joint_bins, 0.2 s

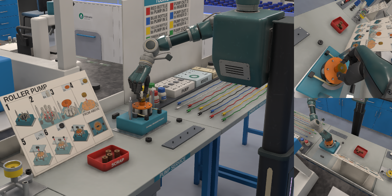R joints 79 42 -99 81 119 -55 -68, 544 -94 135, -1 -2 -100, -5 100 -2, 12, tips 14 28 124, 16 66 125, 7 44 65, -9 41 58, -21 41 53. Torso joints 785. Base. Camera -527 1342 768, 55 -76 -33, -81 -59 0

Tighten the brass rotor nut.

144 137 101 153 101 174 205 0 128 128 128 128 128 128 128 129 127 127 129 126 128 129 127 130 128 128 128
